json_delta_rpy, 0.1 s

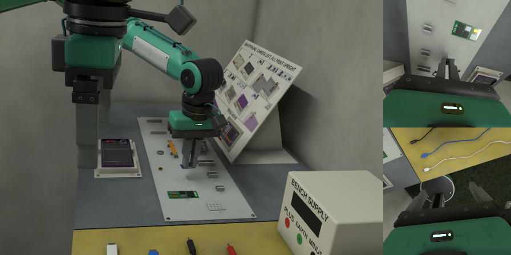R 437 -246 262, 0 0 -100, 0 -100 0, 110. L 600 155 46, -2 9 -100, -97 -24 0, 9. Base. Camera 496 -703 451, 11 93 -35, 99 -8 10

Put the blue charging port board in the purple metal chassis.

{"left": {"position": {"x": -22.2, "y": 3.6, "z": 1.1}, "rotation": {"roll": 0.0, "pitch": 0.1, "yaw": -0.8}}}
